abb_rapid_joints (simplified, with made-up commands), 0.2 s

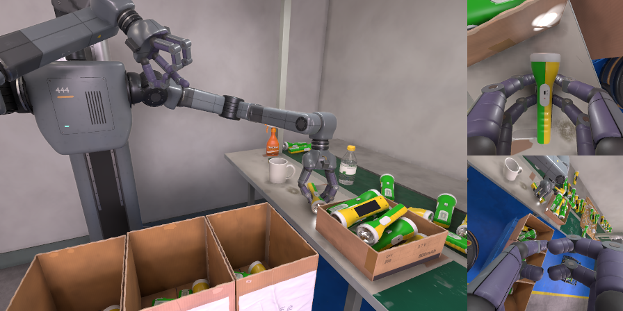R joints 91 4 -62 122 70 -91 83, 397 278 448, 35 57 -75, 74 32 59, 0, tips 0 0 176, 22 13 130, -22 14 130, -22 -13 130. L joints -30 70 32 92 80 -83 51, 489 703 39, 15 -10 -98, -51 -86 1, 29, tips 23 23 175, 22 -25 175, -22 -21 175, -22 20 176. Torso joints 459. Camera 1068 119 481, -86 39 -34, 41 91 -1
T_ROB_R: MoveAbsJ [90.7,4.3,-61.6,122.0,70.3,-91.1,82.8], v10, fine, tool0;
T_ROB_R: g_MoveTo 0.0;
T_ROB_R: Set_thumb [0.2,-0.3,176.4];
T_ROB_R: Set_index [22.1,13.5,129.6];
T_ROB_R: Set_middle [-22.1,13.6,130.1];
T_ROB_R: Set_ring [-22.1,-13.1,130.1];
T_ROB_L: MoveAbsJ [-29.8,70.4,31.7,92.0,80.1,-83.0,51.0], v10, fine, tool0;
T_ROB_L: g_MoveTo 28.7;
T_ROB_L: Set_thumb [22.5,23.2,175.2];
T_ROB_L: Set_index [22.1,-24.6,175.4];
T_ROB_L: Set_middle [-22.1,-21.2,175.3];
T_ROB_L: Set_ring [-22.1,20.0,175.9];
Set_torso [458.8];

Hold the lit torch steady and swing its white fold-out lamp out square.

T_ROB_R: Set_thumb [0.2,0.4,176.3];
T_ROB_R: Set_index [22.1,13.7,129.8];
T_ROB_R: Set_middle [-22.1,13.7,130.0];
T_ROB_R: Set_ring [-22.1,-13.2,130.0];
T_ROB_L: MoveAbsJ [-29.9,70.0,30.9,92.1,79.5,-81.9,51.1], v40, fine, tool0;
T_ROB_L: g_MoveTo 14.0;
T_ROB_L: Set_thumb [22.3,1.1,166.2];
T_ROB_L: Set_index [21.1,9.1,160.5];
T_ROB_L: Set_middle [-23.1,9.3,161.0];
T_ROB_L: Set_ring [-23.1,-12.5,160.5];
